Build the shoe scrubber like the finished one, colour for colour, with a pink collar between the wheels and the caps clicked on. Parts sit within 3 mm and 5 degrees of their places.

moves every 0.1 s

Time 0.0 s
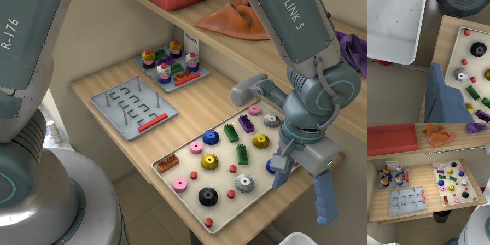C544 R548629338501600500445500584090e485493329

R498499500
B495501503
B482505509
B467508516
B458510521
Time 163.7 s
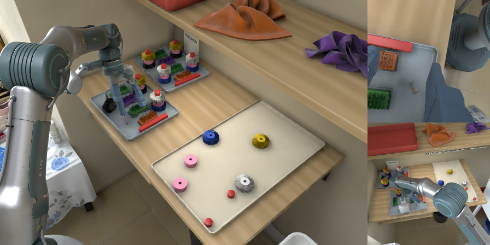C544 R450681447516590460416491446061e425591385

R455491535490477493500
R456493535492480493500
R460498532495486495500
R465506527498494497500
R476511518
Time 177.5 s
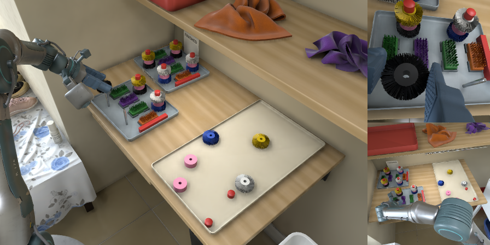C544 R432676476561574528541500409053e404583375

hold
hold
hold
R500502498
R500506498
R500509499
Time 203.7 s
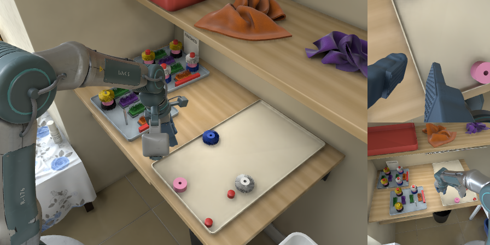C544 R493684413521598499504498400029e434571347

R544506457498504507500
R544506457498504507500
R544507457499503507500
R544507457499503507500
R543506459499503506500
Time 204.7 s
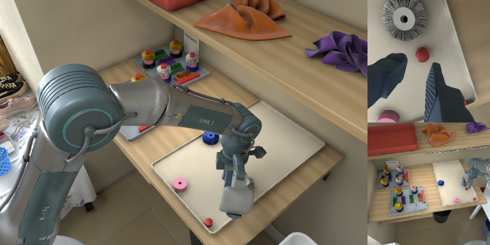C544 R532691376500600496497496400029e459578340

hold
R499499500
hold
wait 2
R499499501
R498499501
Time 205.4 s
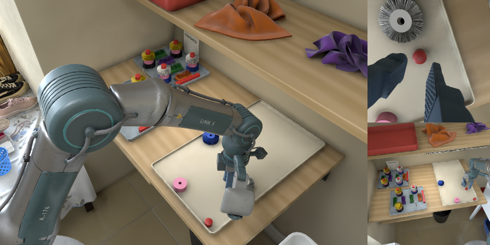C544 R533691376501600496496496400029e460578340

R498499501
hold
hold
hold
R500510499500496500500
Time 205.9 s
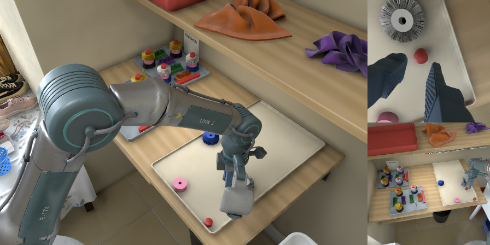C544 R532691376501600496496496400029e459578340

R500521499500493500500
R500522500499495500500
R499514501
R499508501
R499505500
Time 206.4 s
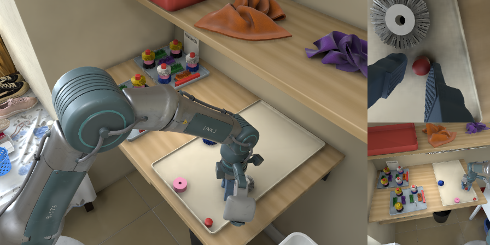C544 R533700376501600495503495400029e463581342

R499503500
hold
hold
R499498500500500500471
hold
hold
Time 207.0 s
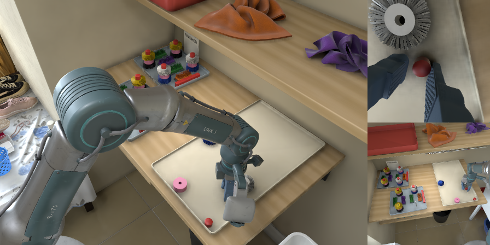C544 R533701376501600495503495400021e464581343

hold
R499499499
hold
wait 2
R499489500
R498477501
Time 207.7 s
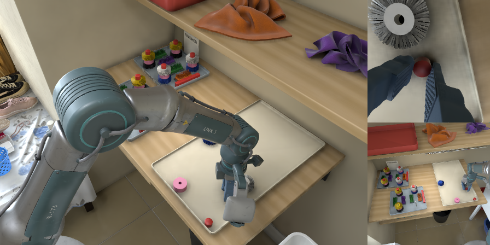C544 R533701376501600495503495400021e463581342

R490462508
R480455518
R467461530
R457476539
R452489543500501501500
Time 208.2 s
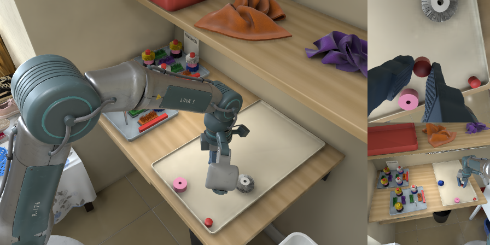C544 R523682386502600495503495400021e450574342

R450495544501502501500
R450498545501502501500
R450499545
R450499545500502501500
R450498544
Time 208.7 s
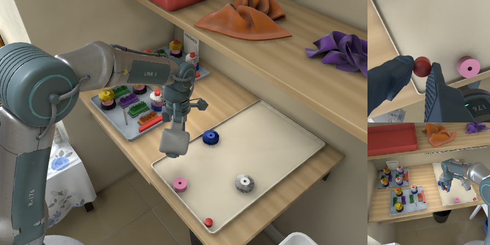C544 R494680413501600494499494400021e440573350

R451498544501502501500
R451499544501502501500
R451499544500502501500
R451498545500502501500
R451498545501503501500
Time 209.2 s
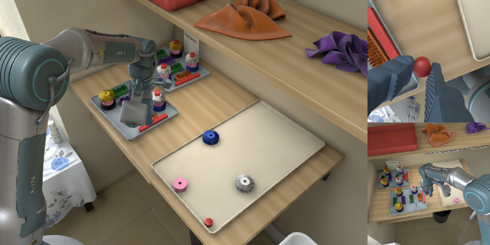C544 R468679437501600493496493400021e433577362

R451499545
R451499544501502501500
R451499544500502501500
R451498544500502501500
R452498543
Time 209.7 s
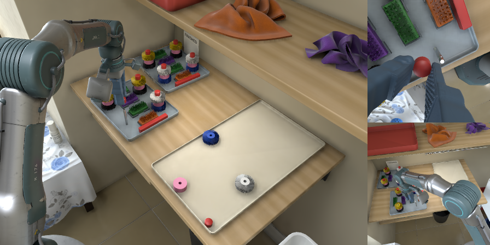C544 R442679462500600493492493401021e425585377

R457498539501501501500
R465499532
R476499522501501501500
R485499513
R493498505
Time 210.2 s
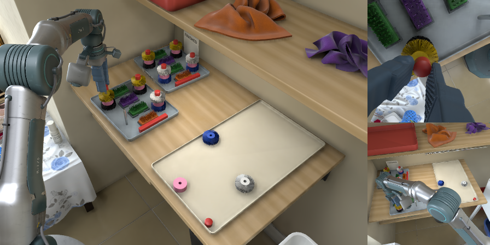C544 R426678477499600493490493401021e419595389

hold
hold
R500499499
hold
hold
R500498498
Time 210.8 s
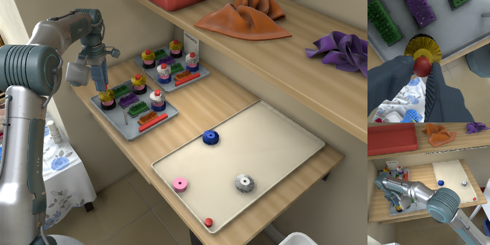C544 R425678478499600494490494401021e419595389

R501498497
hold
hold
hold
R500503499
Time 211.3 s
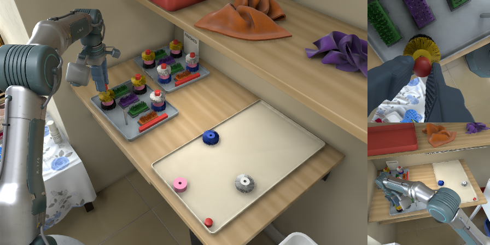C544 R425678478499600494490494401021e419595389

R500507498
R500510498
R499509499
R499508499
R500506499
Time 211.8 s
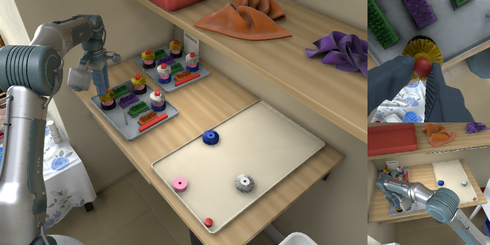C544 R425684478499600494490493401021e419596390

R500506498
R500509498
R500511498
R500513498
R500513498
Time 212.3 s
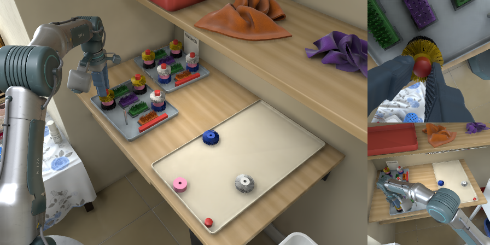C544 R425684478500600495490495401021e419596390

hold
hold
R500505499499500500500
R500498499500500500500
R500497499
hold
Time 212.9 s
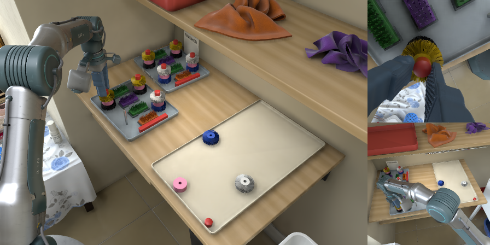C544 R425684478500600495490495401021e418595389

hold
R500496499500500500510
hold
hold
R500497499
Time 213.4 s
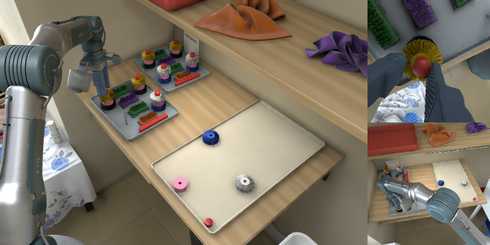C544 R425684477500600495490495401031e418595389

hold
R500498498
hold
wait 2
R501490497
R505481495
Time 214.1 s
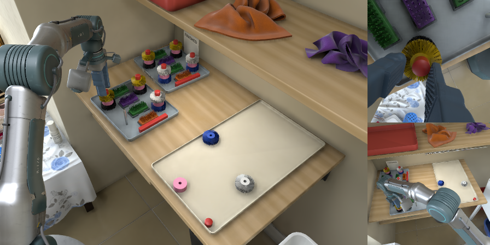C544 R425682477500600495490495401031e418594388

R521477487501501500500
R539482478501503501500
R551491472501508504500
R553501471501514506532
R554507471502517507500
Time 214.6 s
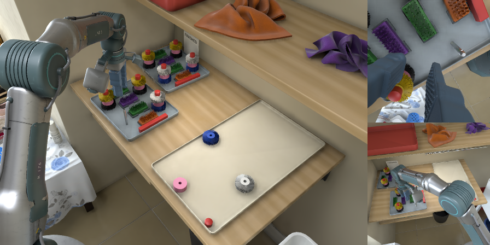C544 R443676468495600497482496402031e428587379

R554509471503519507500
R554508471504520507500
R553508472505521507500
R554508472506522507500
R554509473506522507500
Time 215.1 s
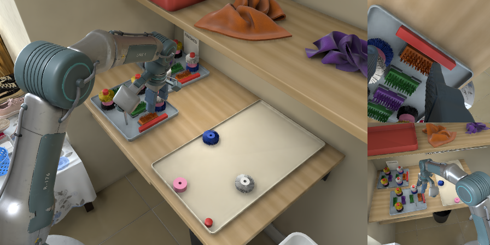C544 R472681453482598509448498415063e443583368

R555508473507522506500
R555508473507521505500
R555508472507520504500
R553508473507518504500
R547507476506515503500
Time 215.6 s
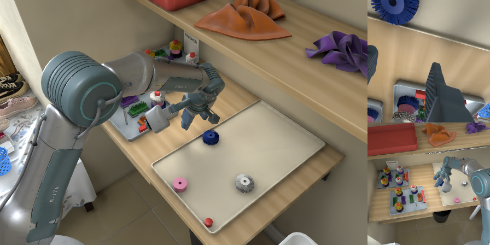C544 R504687436479593531417500444063e457584357

R539506480504512501500
R527504487502508500500
R516501492501504500500
R507500496
hold
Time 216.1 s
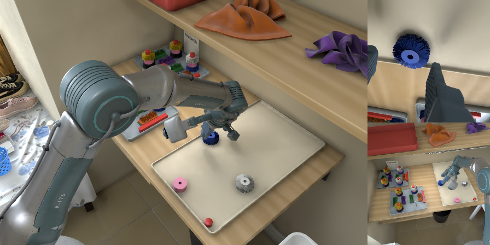C544 R518689430481591538411500455063e463586354

hold
hold
hold
hold
R498499500
hold
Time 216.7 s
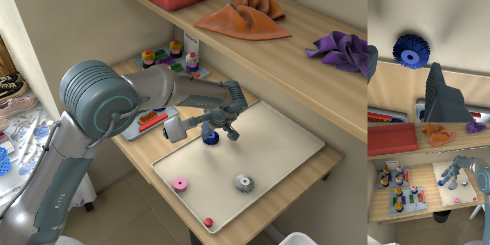C544 R517689430482591538411501455063e463585354

hold
hold
R498508504
R496517508
R495520509
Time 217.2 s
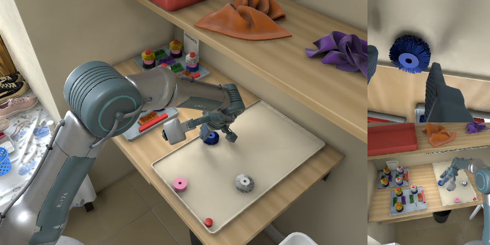C544 R517694432482591537411500455063e464587356

R496514507501500500500
R497510504
R498507503
R499504502
hold
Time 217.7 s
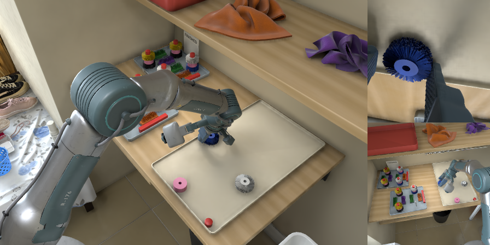C544 R516699435482591538411501455063e466590359

hold
R499498499500500500482
hold
hold
R500499499
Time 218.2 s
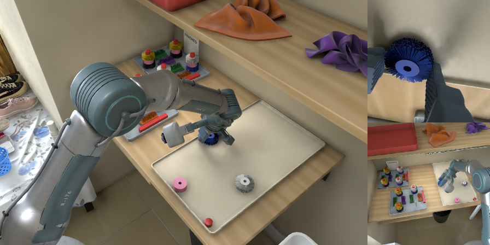C544 R516699435481591538411501455054e466590359

hold
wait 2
R499491499
R498480500
R491465502
R482456506500501500500
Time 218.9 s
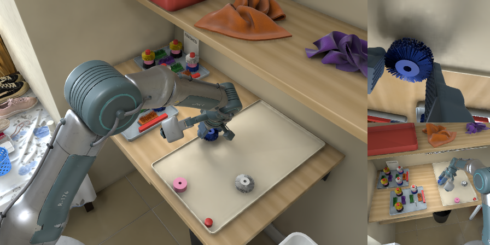C544 R514692435481591538411501455054e463587357

R468461511500507500500
R455472517500514500500
R447484520500523500500
R447491520500529500500
R451495518501531500500
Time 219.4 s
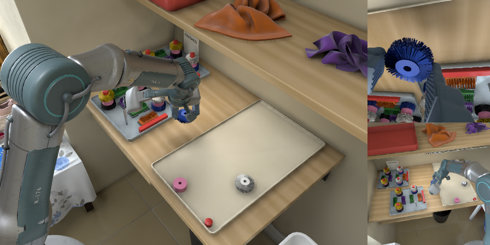C544 R492679444495591542401501486054e442575352

R457496516501530501500
R460497514501528501500
R462497513501527501500
R463497513501526501500
R463497512500526501500
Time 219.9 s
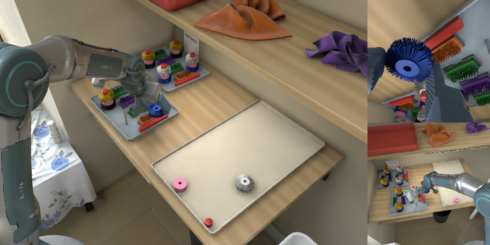C544 R470677453517590540407500538054e428571352

R461497513500526501500
R459496513501526500500
R461497512501523500500
R466497511501518500500
R476498507501512501500
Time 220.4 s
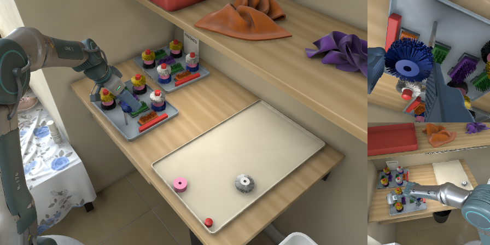C544 R449677461532590529432500573054e418573359

R486498503501507501500
R494498500
hold
hold
R500499499500501500500
